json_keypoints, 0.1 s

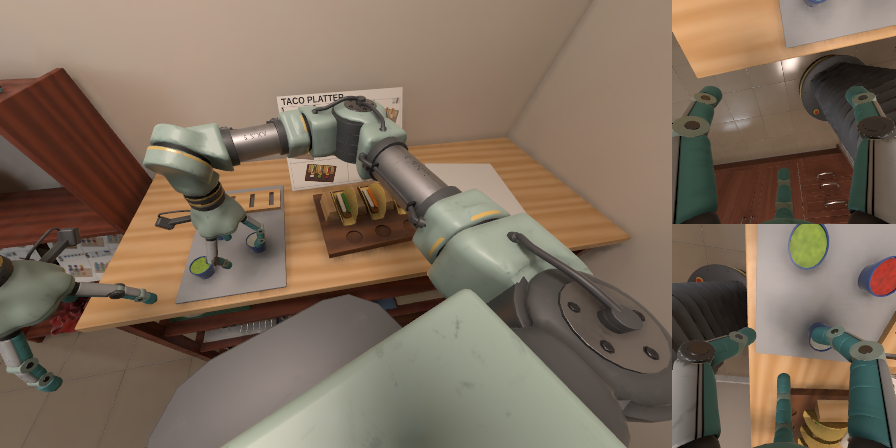R 451 25 126, 0 0 -100, 74 -67 0, 72, tips 0 -44 147, 38 22 147, -38 22 147. L 381 263 167, 0 0 -100, 0 -100 0, 142, tips 0 82 147, 71 -41 147, -71 -41 147. Base. Head -29 50. Camera 94 -33 554, 56 -31 -77, -48 -88 0
{"right": {"points": [450.8, 25.4, 245.6, 416.9, 55.9, 125.5, 485.1, -5.2, 125.7], "thumb": [0.0, -43.9, 146.5], "index": [38.2, 21.7, 146.7], "middle": [-37.9, 21.6, 146.8]}, "left": {"points": [381.7, 263.1, 287.4, 381.7, 181.7, 167.6, 381.2, 343.8, 167.2], "thumb": [0.0, 82.0, 146.6], "index": [71.1, -41.0, 146.5], "middle": [-71.1, -41.0, 146.5]}, "base": [0.0, 0.0, 0.000], "head": [-0.502, 0.878]}

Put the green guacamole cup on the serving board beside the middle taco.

{"right": {"points": [450.5, 24.8, 245.8, 416.7, 55.4, 125.8, 484.8, -5.7, 125.9], "thumb": [0.0, -43.3, 146.5], "index": [38.6, 21.7, 146.7], "middle": [-37.8, 21.5, 146.7]}, "left": {"points": [381.3, 262.2, 287.8, 381.3, 181.0, 167.8, 380.9, 343.1, 167.7]}, "base": [18.7, 47.8, -0.019]}
